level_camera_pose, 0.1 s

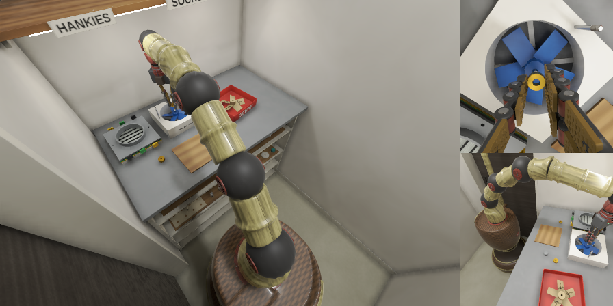R -280 601 755, 5 100 0, 99 -5 -11, 21. Base. Camera 1512, 0 80 60, 100 0 0
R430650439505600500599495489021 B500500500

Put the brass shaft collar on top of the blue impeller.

R430652439504600501599496489014
